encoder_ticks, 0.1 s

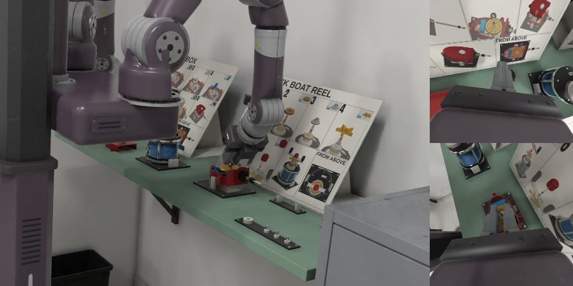R joints 2 29 54 94 99 46 5, 392 -41 85, 19 70 -69, 97 -26 0, 15. L joints 49 36 40 93 100 42 15, 433 391 97, 66 -25 -71, -35 -94 0, 0. Torso joints 718. Base. Camera -615 -1272 511, 59 77 -24, 80 -59 8
2071,2373,2660,3117,3179,2572,2106,15,2604,2455,2503,3109,3181,2527,2224,0,718,0,0,2048

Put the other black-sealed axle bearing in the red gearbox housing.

2071,2382,2665,3109,3184,2572,2099,0,2604,2455,2503,3109,3181,2527,2224,0,718,0,0,2048
